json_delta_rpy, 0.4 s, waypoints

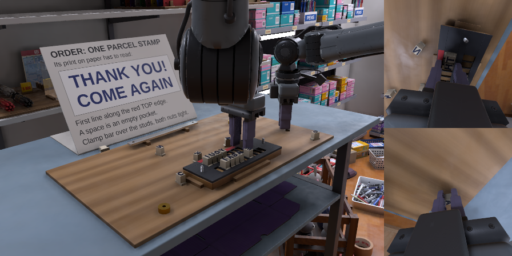R 270 -284 830, 0 0 -100, 65 -76 0, 15. L 248 -60 846, 0 0 -100, -100 3 0, 28. Base. Camera -245 574 1177, 68 -65 -34, -70 -72 -3

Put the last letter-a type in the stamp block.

{"right": {"position": {"x": 0.0, "y": 0.0, "z": 7.5}, "rotation": {"roll": 0.1, "pitch": -0.1, "yaw": 0.1}, "grip": 0.00}, "left": {"position": {"x": 0.0, "y": 0.0, "z": 9.5}}, "base": {"forward": -0.2, "left": 0.3, "turn_left": 0.0}}
